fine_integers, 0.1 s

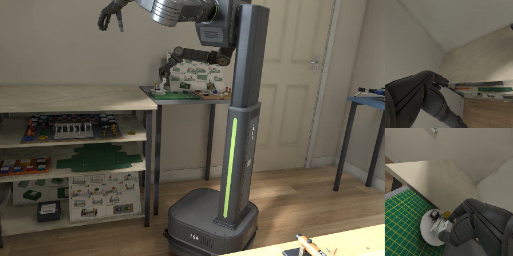R 532 -220 897, 0 3 -100, 67 74 2, 10, tips 14 21 105, 13 50 105, 6 38 53, -9 36 47, -18 35 43. L 378 402 1196, 0 0 -100, -100 0 0, 81, tips 13 10 103, 18 -89 104, 3 -90 105, -11 -90 102, -24 -88 86. Base. Camera -635 1472 1205, 46 -84 -29, -86 -50 6
53232,-22017,89673,-11315,-29140,-436,1017,1387,2148,10464,1310,5038,10478,579,3813,5268,-887,3574,4667,-1844,3522,4274,37798,40175,119564,22189,-22218,18,8060,1264,1037,10329,1773,-8906,10425,335,-8956,10524,-1055,-9011,10210,-2364,-8789,8573,0,0,0

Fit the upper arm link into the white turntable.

53135,-22130,89937,-11300,-29118,-445,0,1635,4259,9835,1505,3681,9992,576,3821,5270,-858,3553,4684,-1810,3520,4271,38056,40204,119494,22177,-22206,6,8060,1264,1037,10329,1773,-8906,10425,335,-8956,10524,-1055,-9011,10210,-2364,-8789,8573,11,15,1
